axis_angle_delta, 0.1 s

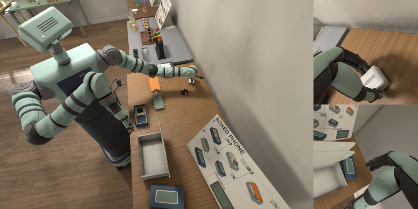R 491 70 1155, 0 0 -100, 100 1 0, 81, tips 13 -10 103, 18 89 104, 3 90 105. L 273 752 801, 0 0 -100, 66 -75 0, 39, tips 13 -11 105, 18 -62 106, 3 -63 106. Base. Camera 857 17 1692, -52 32 -79, 61 78 -9

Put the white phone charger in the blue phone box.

right position: 0.0 0.0 0.0; thumb: 0.0 0.0 0.0; index: 0.0 0.0 0.0; middle: 0.0 0.0 0.0
left position: 0.0 0.0 0.0; gripper: 2.3; thumb: 0.1 -1.1 -0.2; index: 0.0 0.4 -0.1; middle: 0.0 0.2 -0.1
base: 0.0 0.0 0.0
